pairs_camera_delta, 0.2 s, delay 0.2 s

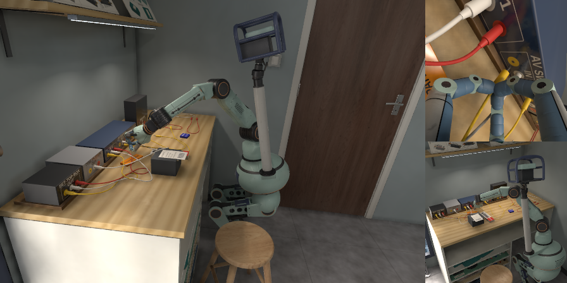R -408 18 1238, -72 48 51, -15 -82 56, 1, tips 0 -10 133, 5 2 130, -7 6 134. Base. Camera 569, 7 -92 -39

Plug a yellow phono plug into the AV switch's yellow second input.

position x=-14 y=+0 z=+2 rotation rx=+0.1 ry=+0.8 rz=+0.1 grip=-1 thumb thumb_x=+0 thumb_y=+10 thumb_z=-7 index index_x=-10 index_y=-5 index_z=-7 middle middle_x=+14 middle_y=-10 middle_z=-12 | base forward=+0 left=+0 turn_left=+0.0
